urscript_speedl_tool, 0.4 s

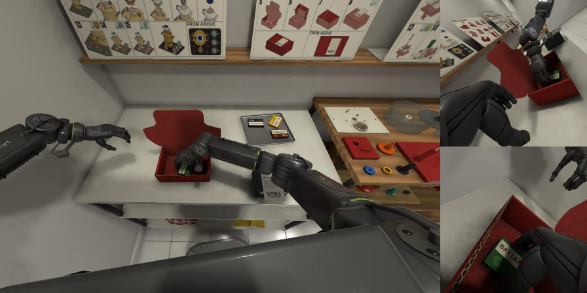R -153 620 334, 0 100 0, -99 0 16, 51, tips 13 7 105, 17 71 105, 3 71 105, -11 70 102, -23 66 92. L -384 482 357, 21 97 11, -85 24 -47, 48, tips 12 -9 104, 18 -70 105, 3 -70 105, -10 -71 102, -23 -72 92. Base. Head -8 54. Camera 1421, 0 81 58, 100 0 0

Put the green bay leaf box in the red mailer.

speedl(in_tool([0.001, 0.001, 0.005, 0.00, 0.00, 0.00]), a=5) # right
rq_move(141) # right
set_thumb([-0.001, -0.022, 0.004]) # right
set_index([0.000, 0.013, 0.002]) # right
set_middle([0.001, 0.004, 0.002]) # right
set_ring([0.000, 0.000, 0.000]) # right
set_little([0.000, 0.000, 0.000]) # right
speedl(in_tool([0.000, 0.000, 0.000, 0.00, 0.00, 0.00]), a=5) # left
rq_move(101) # left
set_thumb([0.000, 0.000, 0.000]) # left
set_index([0.000, 0.000, 0.000]) # left
set_middle([0.000, 0.000, 0.000]) # left
set_ring([0.000, 0.000, 0.000]) # left
set_little([0.000, 0.000, 0.000]) # left
set_base([0.000, 0.000, 0.000])
set_head([0.00, 0.00])
